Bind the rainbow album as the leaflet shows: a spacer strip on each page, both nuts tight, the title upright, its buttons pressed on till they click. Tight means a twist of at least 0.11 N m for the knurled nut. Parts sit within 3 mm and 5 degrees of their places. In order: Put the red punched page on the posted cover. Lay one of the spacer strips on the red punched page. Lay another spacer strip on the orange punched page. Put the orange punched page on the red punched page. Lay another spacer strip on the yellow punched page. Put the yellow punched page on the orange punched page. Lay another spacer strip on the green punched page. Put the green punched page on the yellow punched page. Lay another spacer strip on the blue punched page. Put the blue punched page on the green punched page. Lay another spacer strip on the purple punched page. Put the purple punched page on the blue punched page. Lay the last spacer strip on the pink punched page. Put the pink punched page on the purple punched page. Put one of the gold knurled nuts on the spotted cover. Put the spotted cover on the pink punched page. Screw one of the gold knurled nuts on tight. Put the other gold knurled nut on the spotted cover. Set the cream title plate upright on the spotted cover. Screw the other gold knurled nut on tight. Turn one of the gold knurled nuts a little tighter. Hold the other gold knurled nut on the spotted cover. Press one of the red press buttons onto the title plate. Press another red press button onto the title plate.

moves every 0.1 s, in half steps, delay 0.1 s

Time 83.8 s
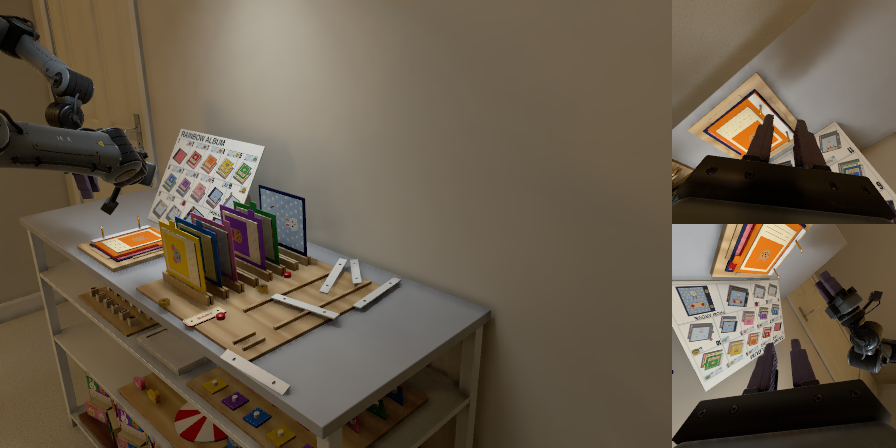C520 R385576553477532592405470487022e383527421 L332603602510598516509483598030e281501639

R524502480494482474500 L482478496506530501500
R520508478494484474500 L482478498506530501500
R518510478494486476505 L480480498508530499500
R514512479494486478497 L480480498508530499497e491480509
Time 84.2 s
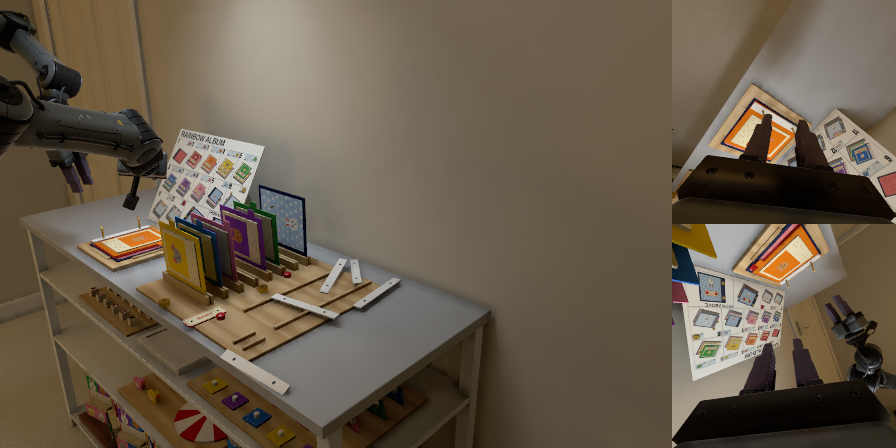C520 R390577548473541587404489475027e390521420 L328598602514597519532478592034e278498641

R513510483494488482500 L482480498506530501500
R511506487495490486500 L484480497506530501500
R507504493497494490500 L482482498506528499500
R506502496499496494500 L484484497506526499500
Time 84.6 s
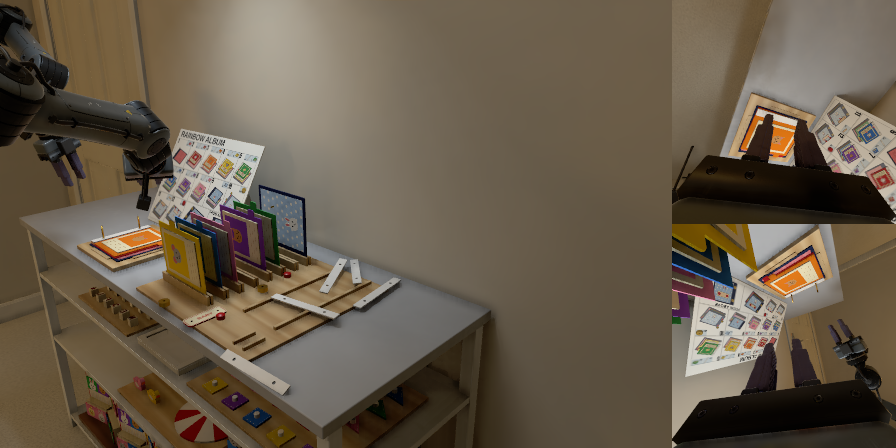C520 R393579544471548583405500467024e394517420 L324593601518596520553473581031e275494643

L486486499506520499500
L490488499504516500500
L492492499502510500500
L496496500502506500500
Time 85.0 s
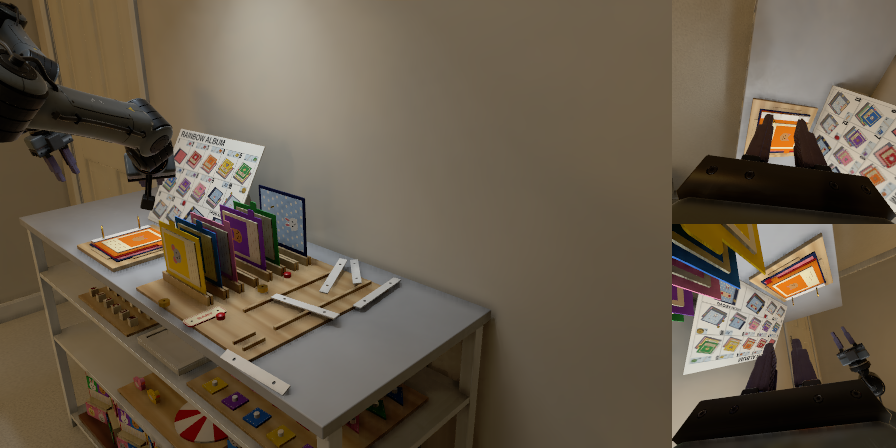C520 R394579544471549582406501466024e394517420 L321590601521596520564470571031e272492644

L498498500
hold
L500500500
hold
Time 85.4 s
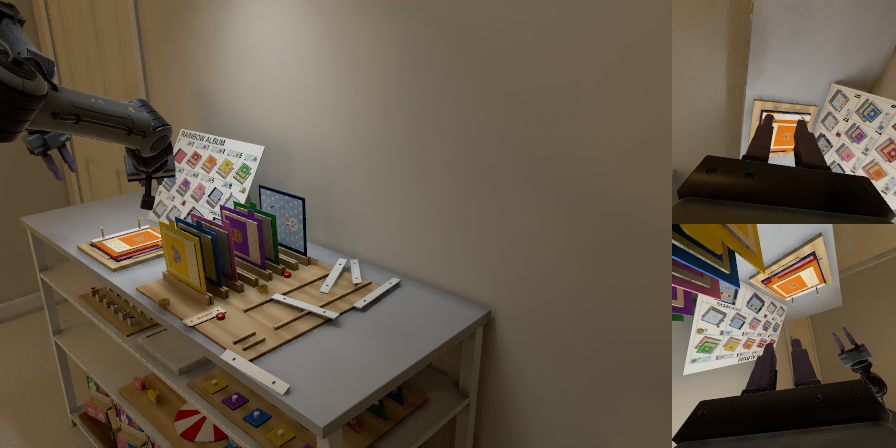C520 R394579544471549582406501466024e394517420 L321590601522595521565470570031e272492644

hold
B500497500
B500491500
B500485500
R502500498 B500479500
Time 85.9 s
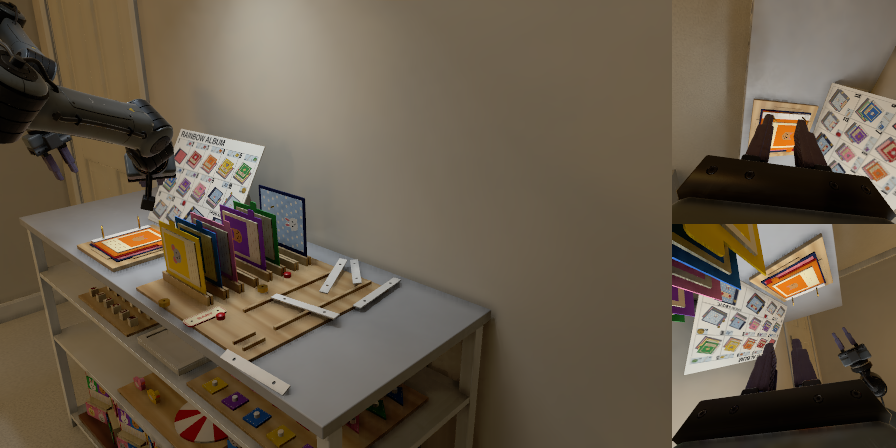C520 R395579542471549582406501466024e397517418 L322590599522595521565470570031e274492642

B500473500
B500468500
B500462500
B500457499
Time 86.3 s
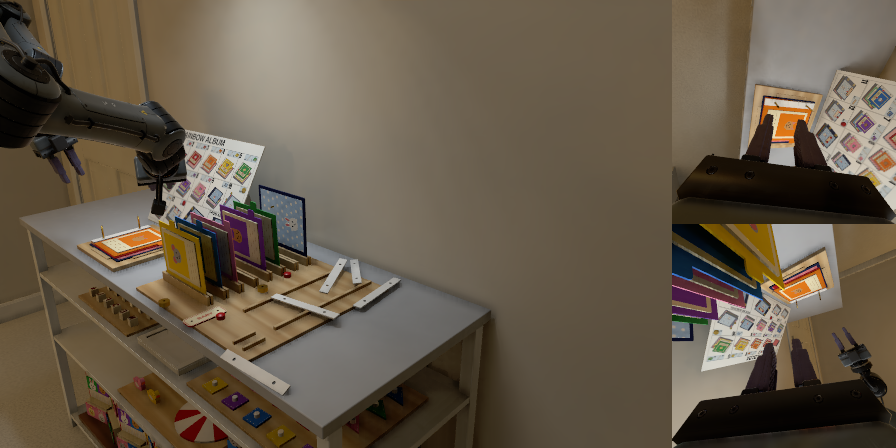C520 R403579535471549582406501466024e404517411 L330590592522595521565470570031e281492635

B500453499
B500449500
B500444500
B500440500
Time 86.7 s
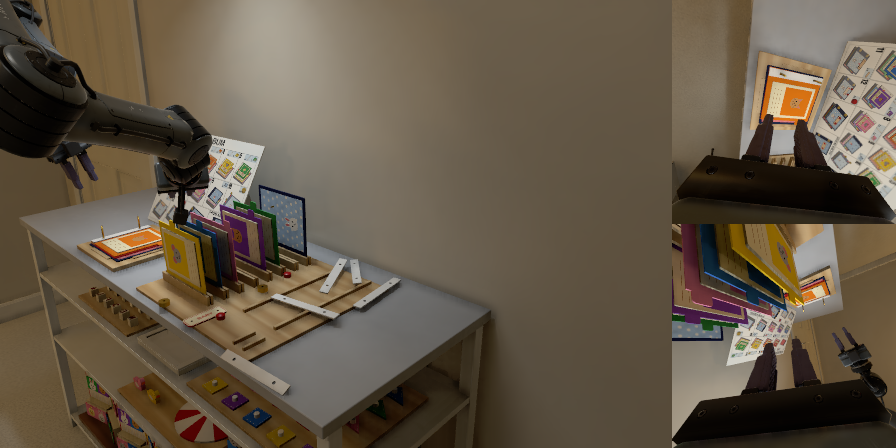C520 R420579518471548583406501466024e423517392 L347590575522595521565470570031e301492616

B500437500
B500435499
B500433499
B500431500
